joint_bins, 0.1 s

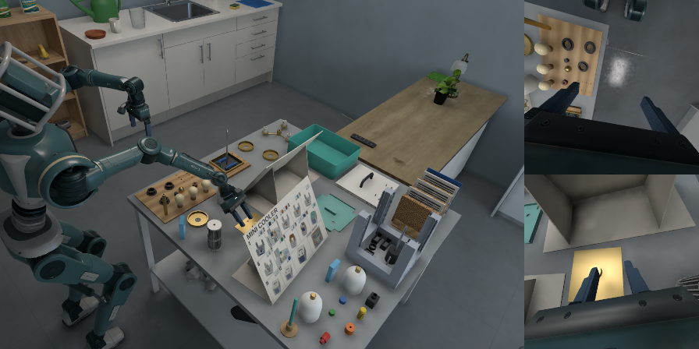R joints 84 -13 115 62 -142 -32 -118, 570 -512 69, 11 -69 -72, -98 -18 1, 46. L joints 105 22 -91 90 -76 94 -112, 464 53 284, 0 0 -100, 0 100 0, 110. Torso joints 365. Base. Camera -218 -1226 1193, 60 49 -63, 68 -73 8

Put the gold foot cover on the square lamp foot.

130 131 132 127 129 135 117 106 128 128 128 128 128 128 128 255 128 128 128 128
